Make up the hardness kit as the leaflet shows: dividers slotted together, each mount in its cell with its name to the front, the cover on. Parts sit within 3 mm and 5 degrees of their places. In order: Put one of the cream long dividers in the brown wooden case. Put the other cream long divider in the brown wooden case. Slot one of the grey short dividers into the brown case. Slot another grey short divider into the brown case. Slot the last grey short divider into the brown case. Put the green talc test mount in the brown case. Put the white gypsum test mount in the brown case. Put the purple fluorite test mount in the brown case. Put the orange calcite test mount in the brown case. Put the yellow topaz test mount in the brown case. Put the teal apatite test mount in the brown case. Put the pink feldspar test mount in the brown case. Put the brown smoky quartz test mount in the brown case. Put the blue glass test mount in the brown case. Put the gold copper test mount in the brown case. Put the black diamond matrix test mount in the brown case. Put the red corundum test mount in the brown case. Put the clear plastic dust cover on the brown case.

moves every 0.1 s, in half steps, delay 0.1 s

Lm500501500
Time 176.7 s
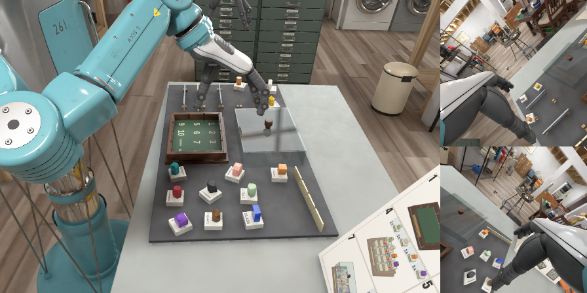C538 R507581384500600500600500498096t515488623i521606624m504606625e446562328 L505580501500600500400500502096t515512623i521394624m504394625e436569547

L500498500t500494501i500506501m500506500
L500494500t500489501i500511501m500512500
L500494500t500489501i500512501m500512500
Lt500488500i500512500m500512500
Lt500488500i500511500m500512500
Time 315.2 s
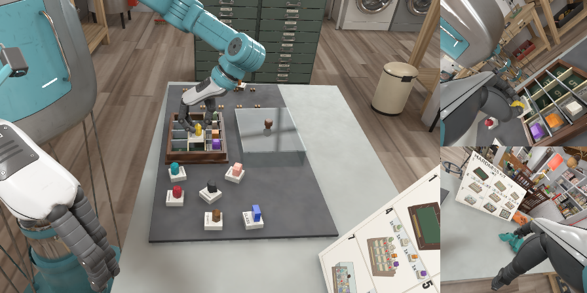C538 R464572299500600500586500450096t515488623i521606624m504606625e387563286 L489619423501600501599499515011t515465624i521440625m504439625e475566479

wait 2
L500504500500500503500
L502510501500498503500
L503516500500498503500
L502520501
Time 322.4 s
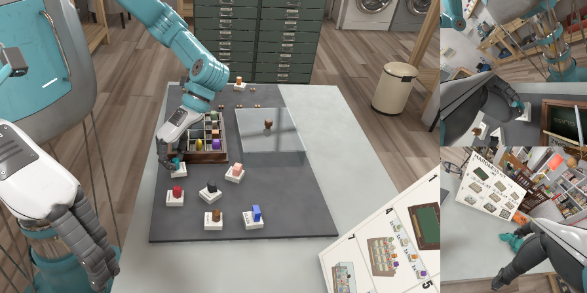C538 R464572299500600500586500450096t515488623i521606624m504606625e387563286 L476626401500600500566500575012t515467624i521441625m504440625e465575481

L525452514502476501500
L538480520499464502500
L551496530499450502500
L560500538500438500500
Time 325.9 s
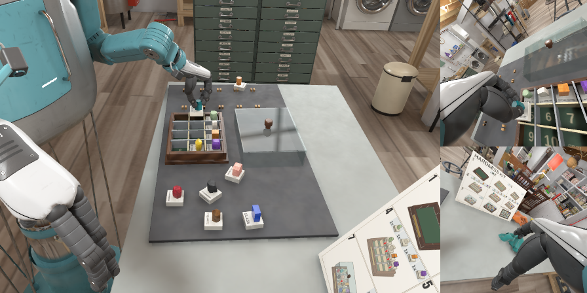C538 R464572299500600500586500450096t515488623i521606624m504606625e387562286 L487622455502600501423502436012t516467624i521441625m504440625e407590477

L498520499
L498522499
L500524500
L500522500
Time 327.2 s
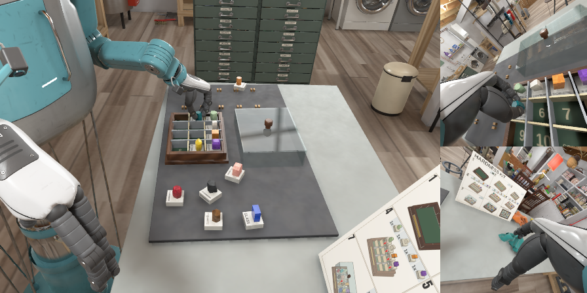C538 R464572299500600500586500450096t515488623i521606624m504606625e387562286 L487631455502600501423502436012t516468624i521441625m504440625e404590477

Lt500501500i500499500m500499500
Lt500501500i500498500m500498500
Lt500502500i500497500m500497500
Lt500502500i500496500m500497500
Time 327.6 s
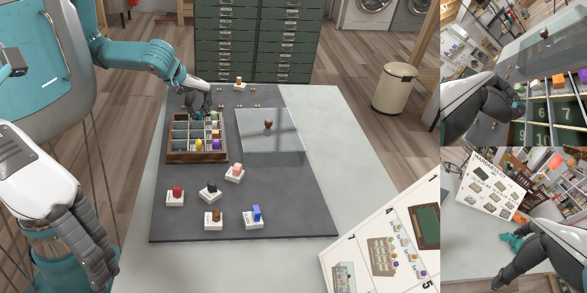C538 R464572299500600500586500450096t515488623i521606624m504606625e387562286 L487631455502600501423502436016t516470624i521440625m504438625e404590477

Lt500503500i500495500m500497500
Lt500501500i500495500
Li500497500
Li499500500m500499500
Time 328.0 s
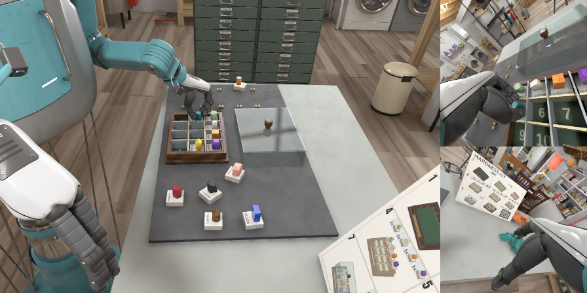C538 R464572299500600500586500450096t515488623i521606624m504606625e387562286 L487631455501600501423502436022t515472624i521434625m504435625e404590477

L500492500t500501500i500499500m500498500
L500476500e508500506
L502462501t500502500i500498500m500498500e512500508
L502458501t500502500e513502503
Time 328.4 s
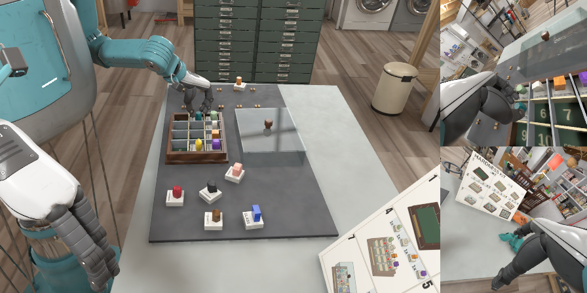C538 R464572299500600500586500450096t515488623i521606624m504606625e387563286 L487627455502600501423502436025t515473624i521433625m504433625e406590477

L505466491500504500500e516502500
L512484473500514500500
L525496445500530500500
L544500414500550500500
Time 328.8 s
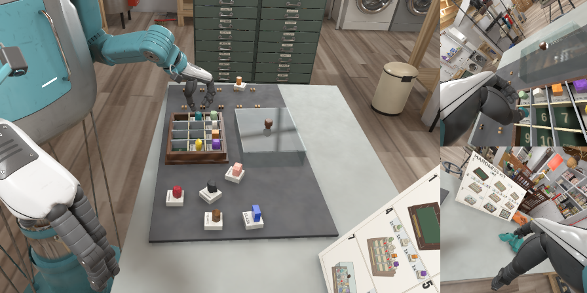C538 R464572299500600500586500450096t515488623i521606624m504606625e387562286 L489622451502600501419502441027t515474624i521433625m504432625e408590478

L556500388499566502500
L564500373499576502500
L566500367499580502500e607500486
L566502367499580502500e610494478
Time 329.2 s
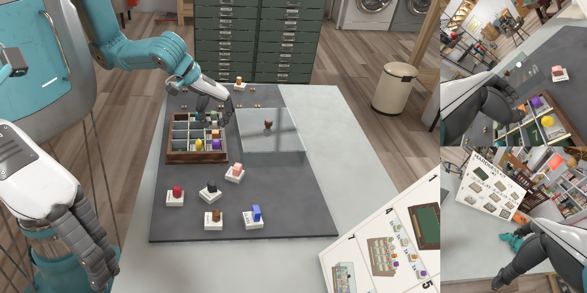C538 R464572299500600500586500450096t515488623i521606624m504606625e387562286 L501622427501600501401501486027t515474624i521433625m504432625e423593475

L561508379499572502500e600490472
L550516398497560500500
L535520428497542500500
L520520462497524500500
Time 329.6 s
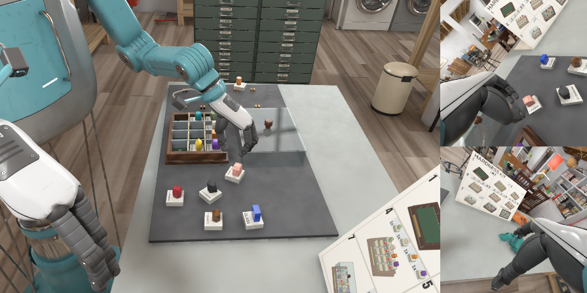C538 R464572299500600500586500450096t515488623i521606624m504606625e387562286 L513625403500600501407500536027t515474624i521433625m504432625e446590468

L507514485497510500500
L501508496
hold
hold
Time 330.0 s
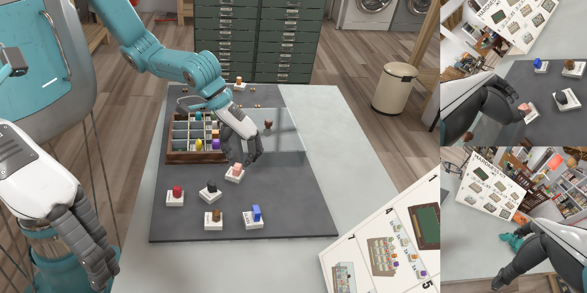C538 R464572299500600500586500450096t515488623i521606624m504606625e387562286 L514627401500600500408500540027t515474624i521433625m504432625e447590468

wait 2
L497508500
L497518500
L498524499
L500526500500502500500t500497500i500502500m500503500
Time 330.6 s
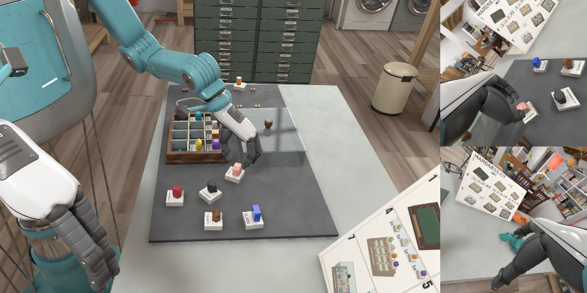C538 R464572299500600500586500450096t515488623i521606624m504606625e387563286 L514630401500600500408500540027t515474624i521433625m504432625e446591468

L500520500i500501500m500501500
L500514500t500493498i500504499m500503499
L500506500t500499500i500499500m500501500
Lt500497500i500502500m500502500
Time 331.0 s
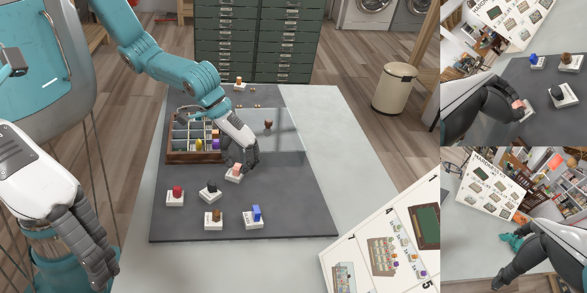C538 R464572299500600500586500450096t515488623i521606624m504606625e387562286 L514633401500600500409500541022t515471624i521434625m504434625e446591468

Lt500495499i500503499m500503499
L500500500t500498500i500503500m500503500
Lt500498500i500503500m500505500
Lt500503501i500497501m500499501
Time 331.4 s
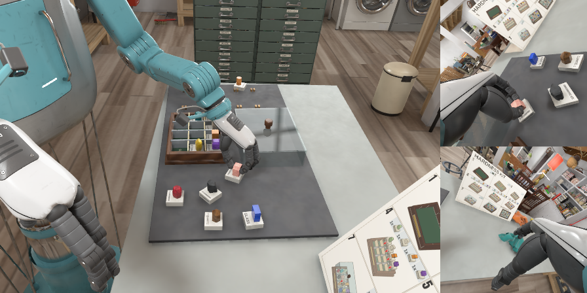C538 R464572299500600500586500450096t515488623i521606624m504606625e387562286 L514633401500600500409500541015t515467624i521437624m504437625e446591468

Lt500498500i500499500m500499500
Lt501493498i500502499m500500499
Lt501489497i500507498m500504498
hold
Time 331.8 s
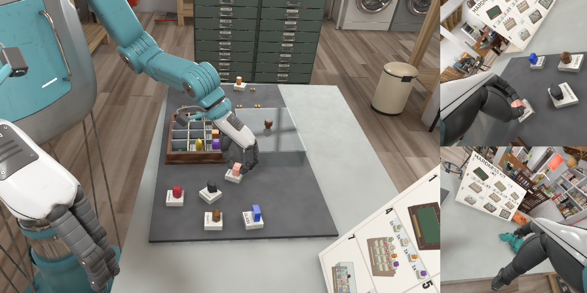C538 R464572299500600500586500450096t515488623i521606624m504606625e387563286 L514633401500600500409500541015t516467624i521436625m504437625e446591468

Lt500493498
hold
hold
L500476500
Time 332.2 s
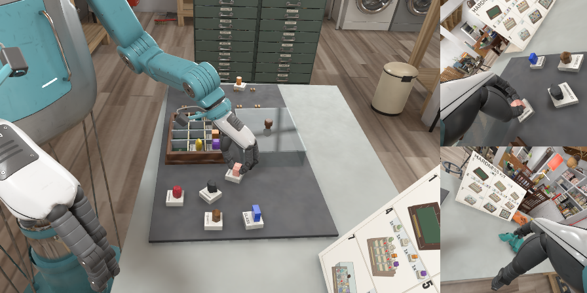C538 R464572299500600500586500450096t515488623i521606624m504606625e387562286 L514634401500600500409500541013t516466624i521437625m504438625e446591468

L500450500
L499426504500498500500
L495418515502496501500
L486438544500486500500
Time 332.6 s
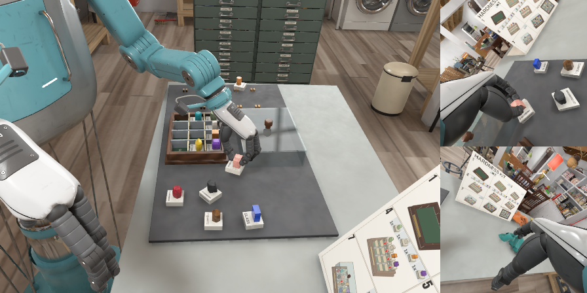C538 R464572299500600500586500450096t515488623i521606624m504606625e387562286 L513622401500600500408501540013t516466624i521437625m504438625e448590469

L472466576499476502500
L450490608499468502500
L433500622500464500500
L418510627500464500500
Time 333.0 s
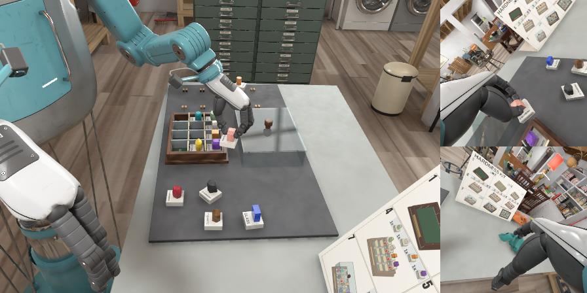C538 R464572299500600500586500450096t515488623i521606624m504606625e387563286 L508616415500600499403500526013t516466624i521437625m504438625e441589478

L411516624500466500500
L424516598502472501500
L446512567502480501500
L471508534
